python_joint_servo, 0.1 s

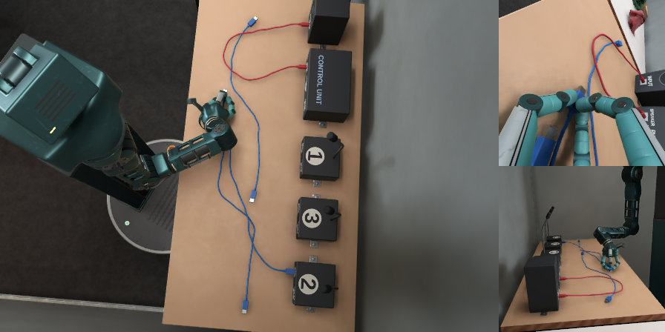R joints -53 -7 106 48 -103 1, 135 366 27, -20 82 -53, 78 46 42, 5, tips 0 -16 151, 0 0 142, -14 8 151. Torso joints 682. Base. Camera 483 -72 1487, -10 18 -98, 87 49 0
arm.servo_j([-0.927, -0.115, 1.842, 0.838, -1.801, 0.023])
arm.gripper.move(0.005)
arm.move_thumb(0.000, -0.016, 0.151)
arm.move_index(0.000, 0.000, 0.142)
arm.move_middle(-0.014, 0.008, 0.151)
torso.move(0.682)
base.move(0.000, 0.000, 0.000)

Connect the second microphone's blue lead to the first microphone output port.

arm.servo_j([-0.916, -0.154, 1.967, 0.848, -1.795, 0.149])
arm.gripper.move(0.006)
arm.move_thumb(0.000, 0.005, 0.138)
arm.move_index(-0.008, -0.005, 0.137)
arm.move_middle(0.012, -0.008, 0.131)
